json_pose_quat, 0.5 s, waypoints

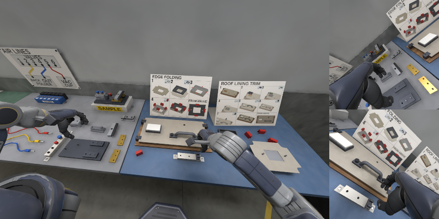R 407 -136 96, 1 0 -100, 100 2 1, 34, tips 15 23 124, 23 71 125, 7 72 125, -10 39 64, -22 39 57. L 362 428 200, 0 0 -100, -100 0 0, 61, tips 15 -9 124, 24 -84 125, 7 -84 125, -10 -41 66, -21 -39 59. Base. Head 7 43. Camera 114 11 596, 72 9 -68, 12 -99 0
{"right": {"position": [0.407, -0.136, 0.096], "rotation": [0.003, 0.700, 0.714, 0.002], "gripper": 0.034, "thumb": [0.015, 0.023, 0.124], "index": [0.023, 0.071, 0.125], "middle": [0.007, 0.072, 0.125], "ring": [-0.010, 0.039, 0.064], "little": [-0.022, 0.039, 0.057]}, "left": {"position": [0.362, 0.428, 0.200], "rotation": [0.002, -0.707, 0.707, 0.001], "gripper": 0.061, "thumb": [0.015, -0.009, 0.124], "index": [0.024, -0.084, 0.125], "middle": [0.007, -0.084, 0.125], "ring": [-0.010, -0.041, 0.066], "little": [-0.021, -0.039, 0.059]}, "base": [0.000, 0.000, 0.000], "head": [0.121, 0.752]}

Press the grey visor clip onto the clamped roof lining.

{"right": {"position": [0.387, -0.133, 0.071], "rotation": [0.000, 0.700, 0.714, -0.001], "gripper": 0.035, "ring": [-0.010, 0.040, 0.065], "little": [-0.022, 0.039, 0.060]}, "left": {"rotation": [0.001, -0.710, 0.704, 0.001], "gripper": 0.060, "ring": [-0.010, -0.040, 0.065]}, "head": [0.119, 0.751]}
